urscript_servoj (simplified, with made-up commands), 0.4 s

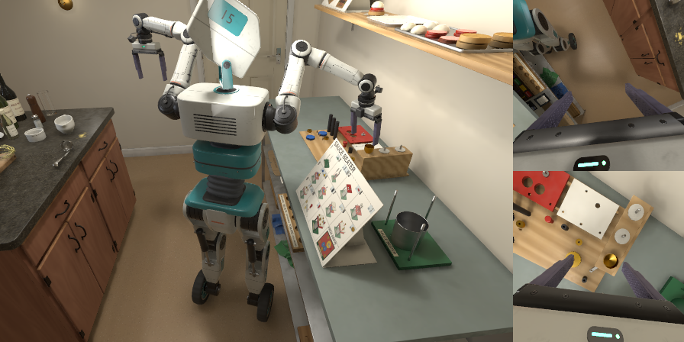R joints 127 -3 101 112 67 63 -58, 308 -566 200, 14 -14 -98, -70 -71 0, 118. L joints 138 -9 93 86 43 97 101, 329 501 384, 0 0 -100, 0 100 0, 128. Torso joints 397. Base. Camera -989 -422 835, 79 23 -56, 27 -96 -1
right: servoj([2.2191, -0.0499, 1.7714, 1.9469, 1.1675, 1.1080, -1.0135])
right: rq_move(20)
left: servoj([2.4077, -0.1531, 1.6294, 1.4985, 0.7483, 1.6965, 1.7666])
left: rq_move(0)
set_torso([0.397])
set_base([0.000, 0.000, 0.0000])

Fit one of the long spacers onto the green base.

right: servoj([2.1907, -0.1394, 1.9197, 1.8408, 1.2338, 1.0833, -1.0293])
left: servoj([2.4079, -0.1527, 1.6296, 1.4973, 0.7482, 1.6978, 1.7673])
